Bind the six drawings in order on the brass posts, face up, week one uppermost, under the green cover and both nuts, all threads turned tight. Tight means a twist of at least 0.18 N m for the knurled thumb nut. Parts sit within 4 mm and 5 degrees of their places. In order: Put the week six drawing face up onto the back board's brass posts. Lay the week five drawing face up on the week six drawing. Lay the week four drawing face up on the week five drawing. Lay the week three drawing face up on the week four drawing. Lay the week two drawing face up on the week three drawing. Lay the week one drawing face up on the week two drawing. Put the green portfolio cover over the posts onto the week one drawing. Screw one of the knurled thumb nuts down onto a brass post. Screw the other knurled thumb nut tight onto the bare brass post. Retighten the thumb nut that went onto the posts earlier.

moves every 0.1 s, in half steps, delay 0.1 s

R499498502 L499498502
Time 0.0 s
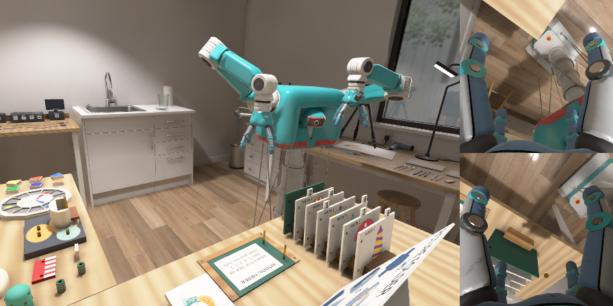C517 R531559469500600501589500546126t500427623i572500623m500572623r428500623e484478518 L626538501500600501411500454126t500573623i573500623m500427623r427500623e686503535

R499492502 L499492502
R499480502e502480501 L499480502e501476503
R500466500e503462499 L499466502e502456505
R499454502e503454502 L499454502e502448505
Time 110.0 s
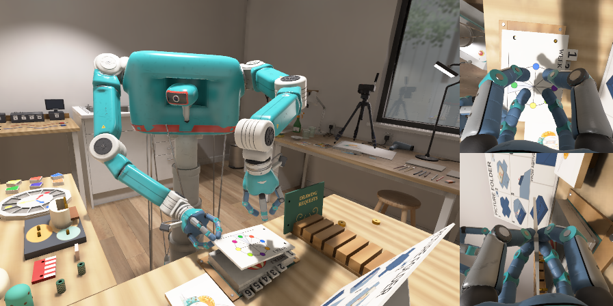C517 R497601389566502425546578543005t500491620i509500619m500509620r490500620e403564453 L528582392519597517598482493025t500519623i519500623m500481623r481500623e548510445

R499510502i476503481r525503481
R499508502i476503481r525503481
R501506503i476503481r525503481
R501504503i476503481r525503481
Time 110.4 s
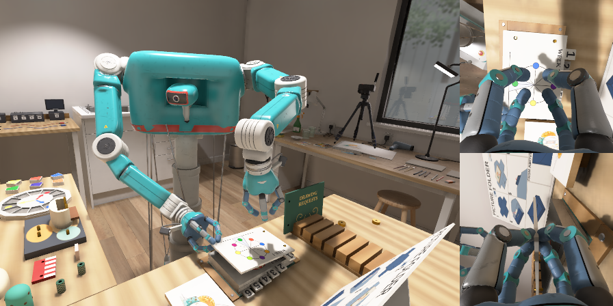C517 R497604389566502425546578543005t500491620i509500619m500509620r490500620e405564453 L528582392519597517598481493025t500519623i519500623m500481623r481500623e548510445

Ri476503481r525503481
Ri476503481r525503481
Ri476503481r525503481
Ri476503481r525503481
R500498500503500499500t500508496i487502492m500487492r514502492 L516496511500500512500t500503500i502500500m500497500r498500500
R498500499507500499500t500499500i499500500m500499500r501500500 L546492533501500531500e593488531
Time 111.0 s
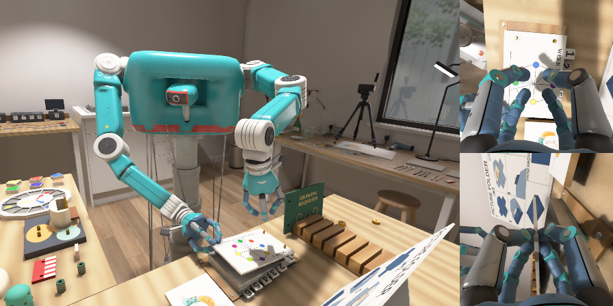C517 R497604389566503425546578543005t500491620i509500620m500509620r490500620e406564453 L528582392518597517598483493025t500519623i519500623m500481623r481500623e551510446

R500500500509502500500t500499500i501500500m500501500r499500500 L574488553499500547500i502500500m500498500e638490561
R499500502509502500500 L590482569497500558500
R497500505 L592480577495500559500
R492498510 L593478579490500551500
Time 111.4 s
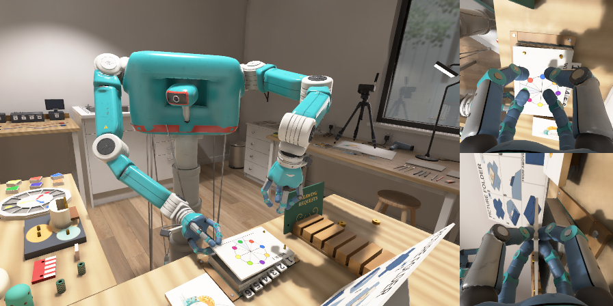C517 R497605389566507425546575547008t500489621i511500620m500510620r489500620e404564453 L541580403488598516599514493030t500522623i521500623m500478623r479500623e574509458

R486496517 L589476582485500540500
R476494526500500500500t500501499 L585474586482502524500
R472494530 L575472592478502502500e564454618
R476494526 L567470597476500477500
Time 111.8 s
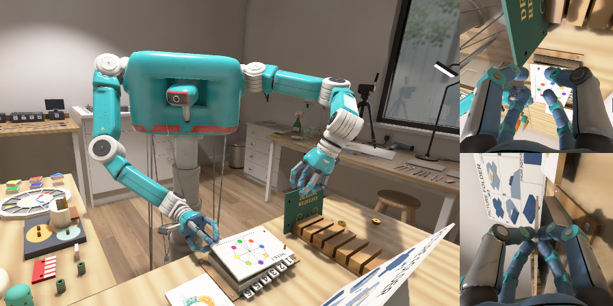C517 R494605392566508425546575548009t500489621i511500620m500511620r488500620e399566455 L560575420459591506591541489030t500522623i521500623m500478623r479500623e597508485

R488484518488498505500t500497501i503500501m500503501r498500501 L563478597476500461500
R495466513467496514500t500495502i505500502m500505502r496500502 L556496593477500455500
R503456506447498521500t500490503i510500503m500510503r491500503 L539516570481500464500
R510460503432500528500r491500502 L519536536488500480500
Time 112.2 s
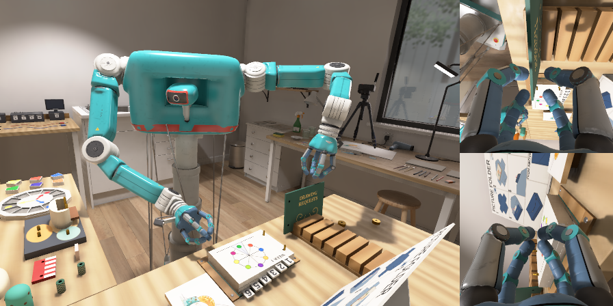C517 R491601397566502425541582539012t500487621i512500620m500512621r487500621e394567456 L574572441484598488598514483030t500522623i521500623m500478623r479500623e605493510

R512466502421504534500t500494502i507500502 L508538511496500491500
R512468502420508536500t500497501m500504501
R505468507420512536500 L500502500
R496464511419512538500
